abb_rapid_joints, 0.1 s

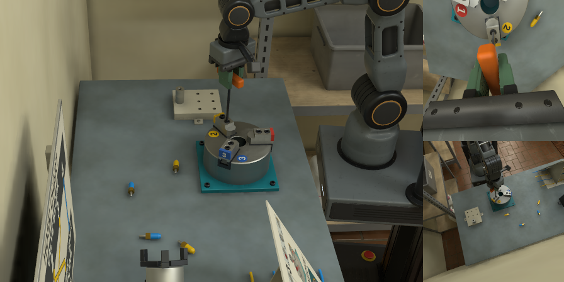R joints -13 3 99 0 78 -117, 440 84 237, 0 0 -100, 77 63 0, 17. Torso joints 442. Base. Camera 469 1470 1162, 0 -78 -63, -100 -4 5
MoveAbsJ [-12.5,2.7,98.8,-0.2,78.3,-116.8], vmax, fine, tool0;
g_MoveTo 17.4;
Set_torso [442.0];
Set_base [0.0,0.0,0.0];

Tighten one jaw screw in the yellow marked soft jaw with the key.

MoveAbsJ [-12.4,2.6,99.2,-0.1,78.1,-146.2], vmax, fine, tool0;
g_MoveTo 0.2;
Set_base [0.1,0.0,0.0];
